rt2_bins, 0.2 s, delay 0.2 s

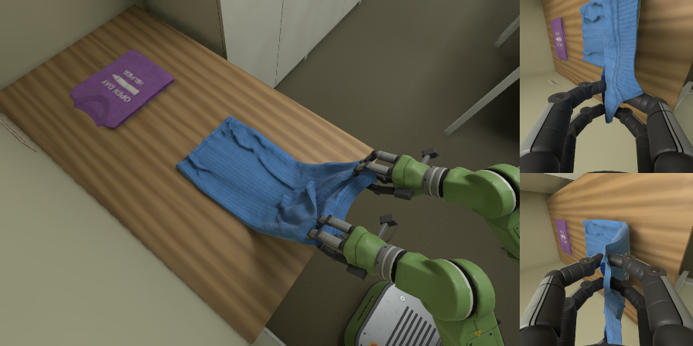R 654 -85 995, 74 3 -67, -67 -3 -74, 0, tips 19 -8 143, 18 8 143, -18 8 144, -18 -8 144. L 646 110 996, 74 3 -67, -67 -3 -74, 0, tips 18 8 144, 18 -6 144, -18 -8 144, -18 9 144. Base. Camera 672 289 1576, 26 -32 -91, -76 -65 1

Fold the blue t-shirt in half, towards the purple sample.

0 128 128 138 128 131 128 255 128 128 128 128 128 128 128 128 128 128 128 128 128 128 138 128 132 128 255 128 128 128 128 128 128 128 128 128 128 128 128 128 128 128
